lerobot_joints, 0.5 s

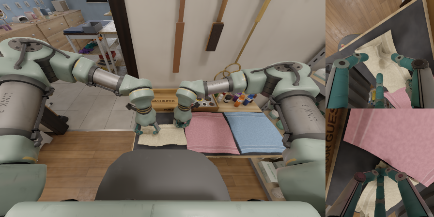R joints 95 27 -110 112 -118 85 60, 435 -97 23, 0 0 -100, -100 0 0, 0, tips 0 -3 147, 5 5 146, -5 5 147. L joints 104 23 -113 123 -112 81 74, 384 73 69, 1 0 -100, 100 0 1, 60, tips 0 38 146, 33 -19 146, -33 -19 146. Torso joints 268. Base. Head 0 49. Camera 104 0 541, 66 0 -75, 0 -100 0
{"right_j1.pos": 94.8, "right_j2.pos": 27.1, "right_j3.pos": -110.5, "right_j4.pos": 112.3, "right_j5.pos": -117.7, "right_j6.pos": 84.5, "right_j7.pos": 60.4, "right_grip.pos": 0, "right_thumb_x.pos": 0.0, "right_thumb_y.pos": -3.4, "right_thumb_z.pos": 146.6, "right_index_x.pos": 5.3, "right_index_y.pos": 4.7, "right_index_z.pos": 146.0, "right_middle_x.pos": -5.0, "right_middle_y.pos": 4.9, "right_middle_z.pos": 146.8, "left_j1.pos": 104.5, "left_j2.pos": 22.8, "left_j3.pos": -113.0, "left_j4.pos": 123.0, "left_j5.pos": -111.6, "left_j6.pos": 81.1, "left_j7.pos": 74.3, "left_grip.pos": 42, "left_thumb_x.pos": 0.0, "left_thumb_y.pos": 37.9, "left_thumb_z.pos": 146.4, "left_index_x.pos": 32.8, "left_index_y.pos": -19.0, "left_index_z.pos": 146.1, "left_middle_x.pos": -32.7, "left_middle_y.pos": -18.8, "left_middle_z.pos": 146.3, "t1.pos": 268.0, "forward.pos": 0.0, "left.pos": 0.0, "turn_left.pos": 0.0, "pan.pos": 0.0, "tilt.pos": 48.6}

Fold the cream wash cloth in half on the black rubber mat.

{"right_j1.pos": 94.7, "right_j2.pos": 27.1, "right_j3.pos": -110.6, "right_j4.pos": 112.3, "right_j5.pos": -117.8, "right_j6.pos": 84.5, "right_j7.pos": 60.4, "right_grip.pos": 31, "right_thumb_x.pos": 0.0, "right_thumb_y.pos": 25.8, "right_thumb_z.pos": 124.3, "right_index_x.pos": -26.7, "right_index_y.pos": -15.4, "right_index_z.pos": 115.0, "right_middle_x.pos": 28.2, "right_middle_y.pos": -16.0, "right_middle_z.pos": 113.7, "left_j1.pos": 107.2, "left_j2.pos": 25.5, "left_j3.pos": -112.3, "left_j4.pos": 123.3, "left_j5.pos": -108.9, "left_j6.pos": 82.5, "left_j7.pos": 70.5, "left_grip.pos": 42, "left_thumb_x.pos": 0.0, "left_thumb_y.pos": 37.5, "left_thumb_z.pos": 146.4, "left_index_x.pos": 32.9, "left_index_y.pos": -19.3, "left_index_z.pos": 146.1, "left_middle_x.pos": -32.8, "left_middle_y.pos": -19.0, "left_middle_z.pos": 146.3, "t1.pos": 268.0, "forward.pos": -0.1, "left.pos": 0.0, "turn_left.pos": 0.0, "pan.pos": -0.1, "tilt.pos": 48.6}
